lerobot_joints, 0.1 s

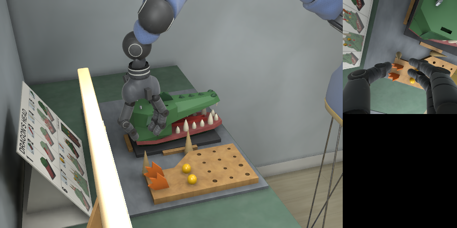R joints 124 6 -128 87 -58 35 -36, 829 45 172, -1 -1 -100, -90 -43 1, 42, tips 0 -33 177, 15 32 178, -15 32 178. Torso joints 634. Base. Camera 869 1090 809, -10 -87 -49, -99 13 -3
{"j1.pos": 123.8, "j2.pos": 6.3, "j3.pos": -128.2, "j4.pos": 87.4, "j5.pos": -58.0, "j6.pos": 35.1, "j7.pos": -35.7, "grip.pos": 27, "thumb_x.pos": 0.0, "thumb_y.pos": -32.6, "thumb_z.pos": 176.6, "index_x.pos": 15.2, "index_y.pos": 31.7, "index_z.pos": 178.3, "middle_x.pos": -15.2, "middle_y.pos": 31.7, "middle_z.pos": 178.4, "t1.pos": 634.2, "forward.pos": 0.0, "left.pos": 0.0, "turn_left.pos": 0.0}

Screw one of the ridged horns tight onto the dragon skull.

{"j1.pos": 121.5, "j2.pos": 6.5, "j3.pos": -127.9, "j4.pos": 87.7, "j5.pos": -57.2, "j6.pos": 32.5, "j7.pos": -36.6, "grip.pos": 28, "thumb_x.pos": 0.0, "thumb_y.pos": -33.4, "thumb_z.pos": 176.2, "index_x.pos": 15.2, "index_y.pos": 31.8, "index_z.pos": 178.3, "middle_x.pos": -15.2, "middle_y.pos": 31.8, "middle_z.pos": 178.4, "t1.pos": 634.5, "forward.pos": 0.0, "left.pos": 0.1, "turn_left.pos": 0.0}
